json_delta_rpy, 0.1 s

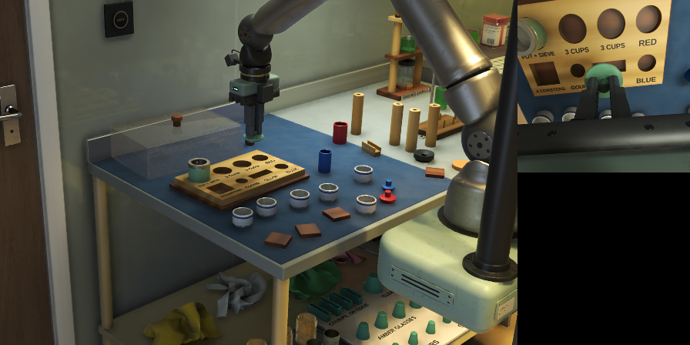R 598 61 131, 0 0 -100, 0 -100 0, 13. Camera -627 1219 738, 66 -64 -39, -68 -73 3

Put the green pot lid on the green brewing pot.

{"arm": {"position": {"x": 8.7, "y": 20.8, "z": -0.5}, "grip": 0.08}}
